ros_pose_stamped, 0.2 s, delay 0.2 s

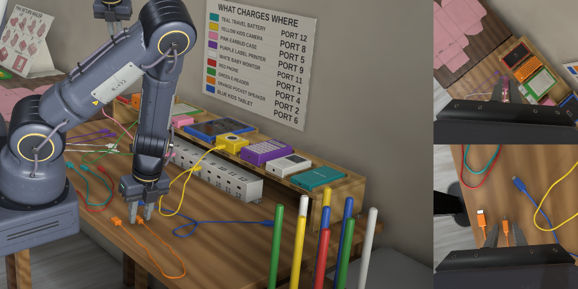R 310 -196 18, 4 26 -96, 99 -15 0, 30. L 580 351 342, 27 26 -93, 70 -71 0, 13. Base. Camera -403 -1260 696, 62 70 -35, 76 -65 5
right_pose: {position: {x: 0.3096, y: -0.1961, z: 0.0185}, orientation: {x: -0.750, y: -0.647, z: -0.101, w: 0.087}}
right_gripper: {position: 0.0295}
left_pose: {position: {x: 0.5804, y: 0.3508, z: 0.3419}, orientation: {x: -0.908, y: -0.371, z: -0.178, w: 0.072}}
left_gripper: {position: 0.0125}
base: {forward: 0.0000, left: 0.0000, turn_left: 0.000}

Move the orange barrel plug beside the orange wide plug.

right_pose: {position: {x: 0.3105, y: -0.1964, z: 0.0669}, orientation: {x: -0.750, y: -0.647, z: -0.101, w: 0.087}}
right_gripper: {position: 0.0320}
left_pose: {position: {x: 0.5803, y: 0.3508, z: 0.3420}, orientation: {x: -0.909, y: -0.371, z: -0.178, w: 0.071}}
left_gripper: {position: 0.0000}
